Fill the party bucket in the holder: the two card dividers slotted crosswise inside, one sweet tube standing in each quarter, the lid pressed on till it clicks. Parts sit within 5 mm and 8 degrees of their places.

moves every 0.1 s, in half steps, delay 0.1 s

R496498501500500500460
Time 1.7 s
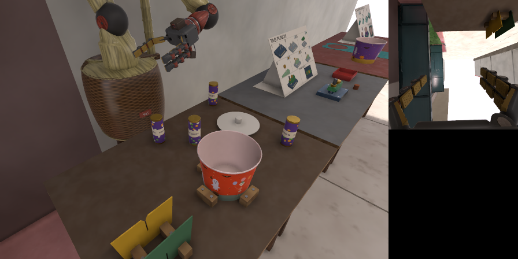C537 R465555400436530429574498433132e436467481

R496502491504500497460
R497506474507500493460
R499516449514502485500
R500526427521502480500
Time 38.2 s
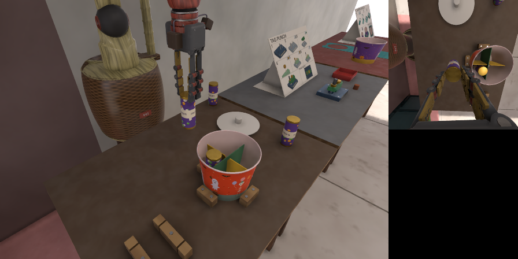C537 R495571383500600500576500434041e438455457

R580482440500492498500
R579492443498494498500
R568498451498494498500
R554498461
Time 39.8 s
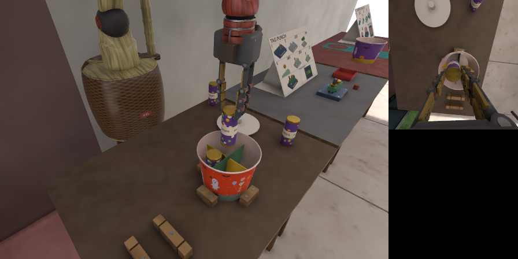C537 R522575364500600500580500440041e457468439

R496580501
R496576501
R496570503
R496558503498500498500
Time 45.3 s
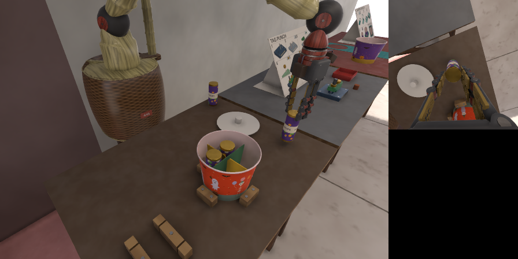C537 R582596398500600499542499409041e494493447

R425426439502520500500
R423432435500520502500
R423432435500518502500
R425430437500518502500
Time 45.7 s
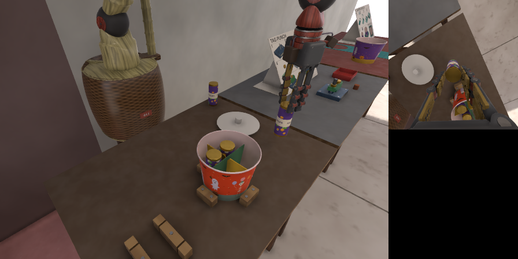C537 R568582386501600499529499404041e484483443

R422432433500518500500
R418440432498520500500
R415452428498520502500
R413468427500518502500
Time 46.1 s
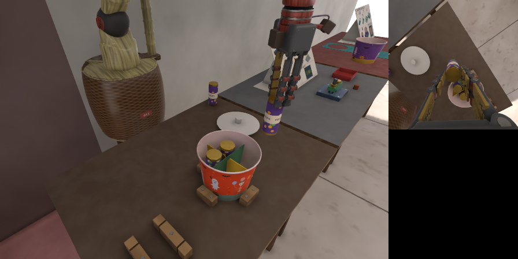C537 R552570372501600499516499401041e474475439

R415482426500516500500
R423494435500516500500
R436496449500514500500
R455498466500510502500
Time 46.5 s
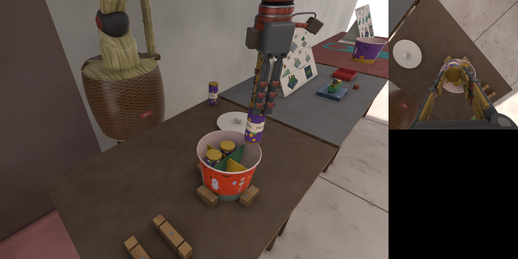C537 R536567358501600500504500400041e466472434

R469496477
R484496489498502500500
Re504520491
hold
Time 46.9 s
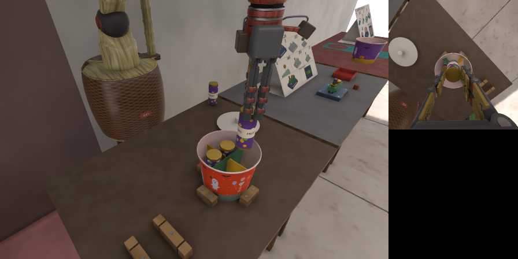C537 R531567354500600500501500400041e464472431

hold
hold
R498512500
R498530502
R496554503
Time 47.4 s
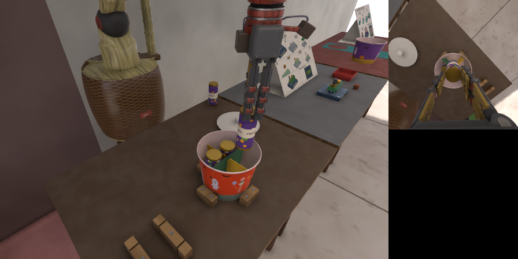C537 R531568354501600499501499400041e464473432

R496570501
R494582501
R496582501
R498574500
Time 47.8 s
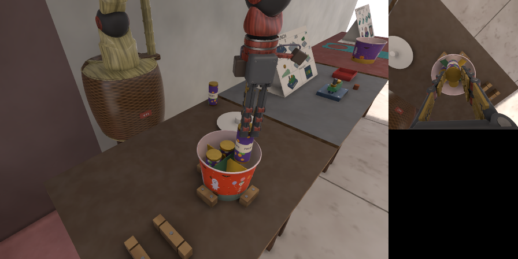C537 R531582354500600500501500400041e466478429

R496570503
R496558503
R496548503
R496536501
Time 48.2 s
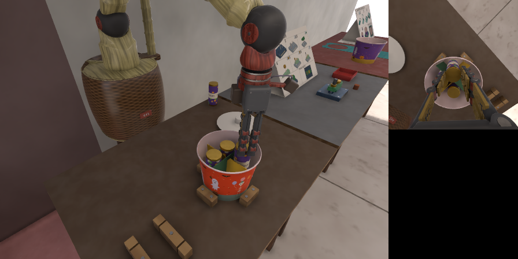C537 R532597354500600500501500400041e468484427

R496524501500500500510
R498510500500500500509
R498502500
hold
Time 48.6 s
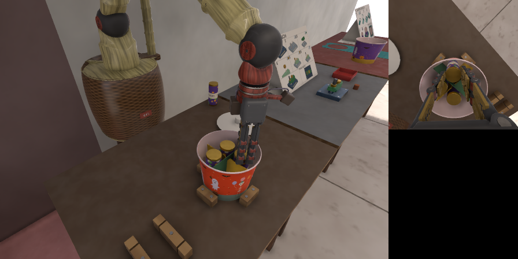C537 R531603354500600500501500400041e469487426

R496498501
hold
hold
hold
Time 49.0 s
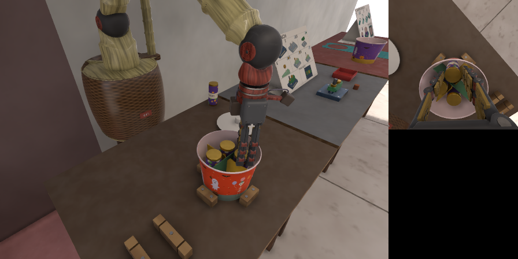C537 R531603354500600500501500400050e469487425

R498478500
R498456502500500500513
R496426511500496500500
R493418530500492500500
R492438565500488500500
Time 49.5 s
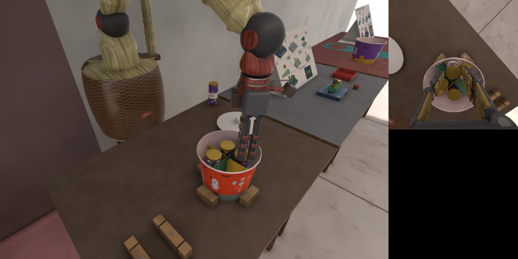C537 R531596355500600500502500400050e468483427

R488472598500484500500
R486498619500482500500
R488500620500482500500
R488502620502482502500
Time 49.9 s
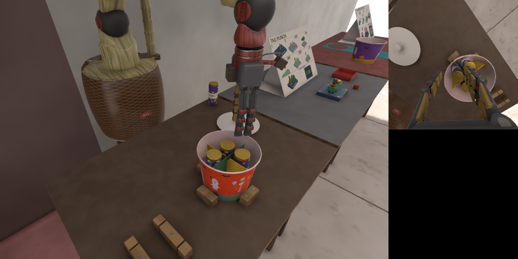C537 R530589372501600498512498401063e463471439

R488500618502482502500
R485500617502482500500
R486500619502482500500
R486500619502482500500
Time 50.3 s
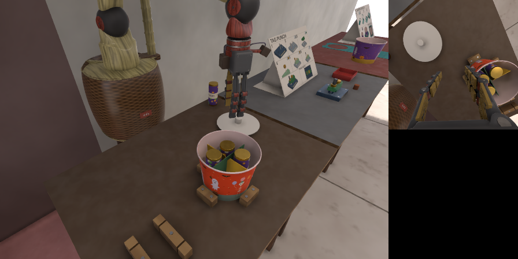C537 R528590396500600498524498403063e459463453

R486500619502482502500
R486500619502482502500
R488500618502482502500
R488502618502482500500
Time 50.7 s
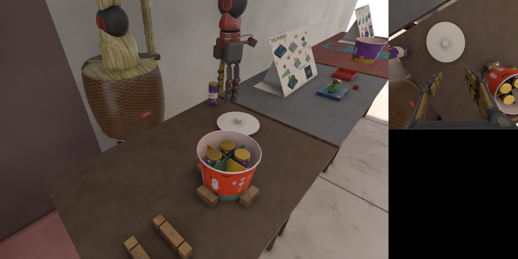C537 R526591420500600498537498407063e454458465

R486502619502482500500
R486500619502482500500
R488500618502482500500
R488500618502482502500
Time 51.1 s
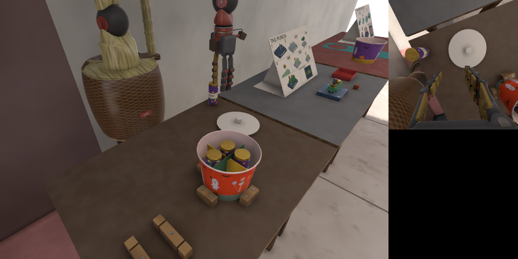C537 R524592444500600498548498412063e449454476

R489502614502482502500
R490500600504484499500
R491500581504488499500
R493498558504492499500
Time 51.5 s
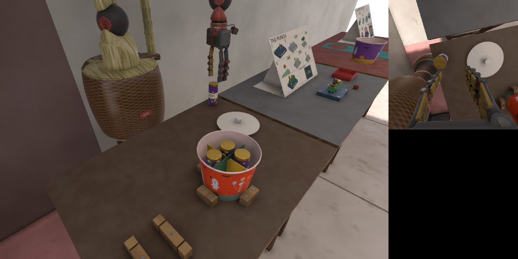C537 R522593467500600498559498419063e446453484

R495498538502494502500
R497496517
R499496506
hold
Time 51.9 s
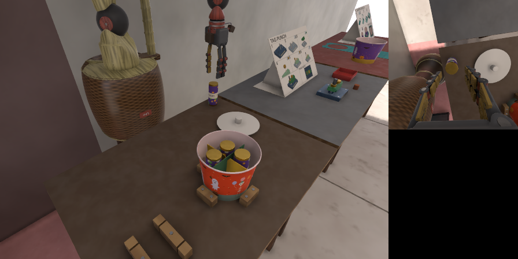C537 R521593476500600499562499422063e445452487

hold
hold
R496512503
R495530505
